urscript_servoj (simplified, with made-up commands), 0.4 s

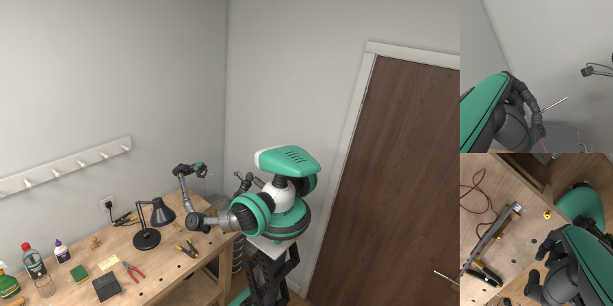R joints 1 15 -13 122 45 -101 121, 354 -44 178, 2 93 -37, 5 -37 -93, 7, tips 18 31 106, 18 62 108, 6 44 74, -10 41 66, -22 39 60. L joints 54 20 -32 75 94 -78 -27, 521 7 354, -24 -50 -83, -42 83 -37, 0, tips 18 -39 106, 19 -51 108, 7 -45 63, -10 -43 56, -22 -42 51. Torso joints 455. Base. Camera -566 968 1406, 58 -62 -52, -72 -70 3
right: servoj([0.0194, 0.2612, -0.2351, 2.1235, 0.7819, -1.7642, 2.1048])
right: rq_move(237)
right: set_thumb([0.018, 0.031, 0.106])
right: set_index([0.018, 0.062, 0.108])
right: set_middle([0.006, 0.044, 0.074])
right: set_ring([-0.010, 0.041, 0.066])
right: set_little([-0.022, 0.039, 0.060])
left: servoj([0.9438, 0.3527, -0.5580, 1.3059, 1.6484, -1.3553, -0.4727])
left: rq_move(255)
left: set_thumb([0.018, -0.039, 0.106])
left: set_index([0.019, -0.051, 0.108])
left: set_middle([0.007, -0.045, 0.063])
left: set_ring([-0.010, -0.043, 0.056])
left: set_little([-0.022, -0.042, 0.051])
set_torso([0.455])
set_base([0.000, 0.000, 0.0000])

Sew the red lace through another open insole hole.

right: servoj([0.0589, 0.2121, -0.2672, 2.0486, 0.7041, -1.7064, 2.1634])
right: rq_move(238)
right: set_thumb([0.018, 0.030, 0.107])
right: set_index([0.018, 0.063, 0.108])
right: set_little([-0.021, 0.039, 0.060])
left: servoj([0.9785, 0.2713, -0.7133, 1.1365, 1.5832, -1.4028, -0.7895])
left: set_thumb([0.020, -0.056, 0.095])
left: set_index([0.023, -0.035, 0.096])
left: set_middle([0.006, -0.045, 0.063])
